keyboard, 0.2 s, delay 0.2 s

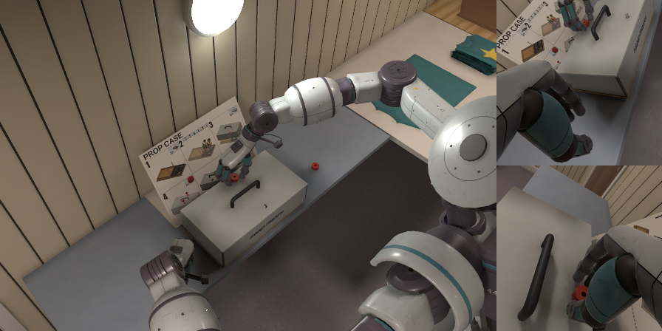R -42 1294 1014, -1 100 -1, -87 -1 -49, 31, tips 22 32 153, 29 84 154, 5 84 154. L -179 1260 644, -1 100 1, -3 1 -100, 34, tips 21 -31 154, 30 -85 155, 6 -86 155. Base. Camera 2230, 0 77 64, 100 0 0

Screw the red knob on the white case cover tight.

R> d1 w1 q18 L> x1
